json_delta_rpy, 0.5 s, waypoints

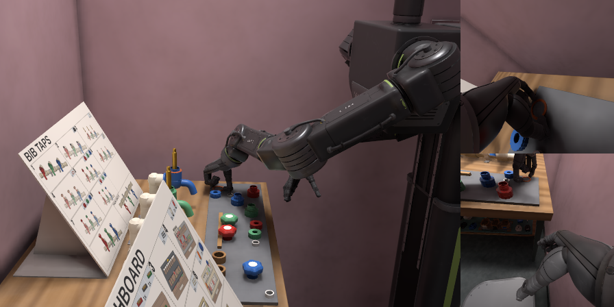R 207 -199 -25, -3 54 -84, 84 -44 -31, 81, tips 13 -10 103, 18 89 104, 3 90 105, -11 90 102, -24 88 86. L 461 -190 5, 0 0 -100, -77 64 0, 20, tips 13 -15 90, 14 -59 91, 5 -37 62, -8 -34 55, -18 -32 50. Camera 573 1100 570, -10 -94 -33, -99 10 3

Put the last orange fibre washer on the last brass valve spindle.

{"right": {"position": {"x": 0.1, "y": 0.0, "z": 0.0}}, "left": {"position": {"x": -0.5, "y": 1.2, "z": 9.2}, "rotation": {"roll": 0.2, "pitch": 0.1, "yaw": 0.0}, "grip": 0.04, "thumb": {"thumb_x": 0.0, "thumb_y": -5.0, "thumb_z": -0.9}, "index": {"index_x": 0.5, "index_y": 3.7, "index_z": -1.0}, "middle": {"middle_x": 0.0, "middle_y": -0.1, "middle_z": -4.7}, "ring": {"ring_x": 0.0, "ring_y": 0.0, "ring_z": -4.5}, "little": {"little_x": 0.8, "little_y": -1.2, "little_z": -3.6}}}
